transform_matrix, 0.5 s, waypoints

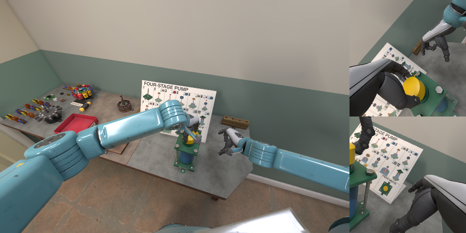R 417 -301 142, 27 26 -93, 92 -34 17, 62, tips 15 -5 124, 15 99 125, 6 43 74. L 430 -144 227, -1 0 -100, -72 70 1, 47, tips 15 -16 124, 25 -77 125, 6 -78 125. Base. Camera 113 -16 683, 68 -14 -72, -20 -98 0
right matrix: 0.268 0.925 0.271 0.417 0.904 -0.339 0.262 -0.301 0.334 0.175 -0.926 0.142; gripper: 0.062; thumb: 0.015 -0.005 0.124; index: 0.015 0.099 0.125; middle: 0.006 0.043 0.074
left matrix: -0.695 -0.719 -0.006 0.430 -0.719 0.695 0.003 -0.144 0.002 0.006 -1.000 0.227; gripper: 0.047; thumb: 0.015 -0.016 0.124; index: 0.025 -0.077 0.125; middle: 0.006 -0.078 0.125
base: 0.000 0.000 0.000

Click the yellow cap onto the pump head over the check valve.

right matrix: 0.268 0.924 0.271 0.417 0.904 -0.339 0.262 -0.300 0.334 0.174 -0.926 0.142; thumb: 0.016 -0.005 0.124
left matrix: -0.695 -0.719 0.002 0.430 -0.719 0.695 0.000 -0.144 -0.002 -0.001 -1.000 0.212; gripper: 0.032; thumb: 0.019 -0.055 0.112; index: 0.022 -0.055 0.120; middle: 0.006 -0.057 0.118
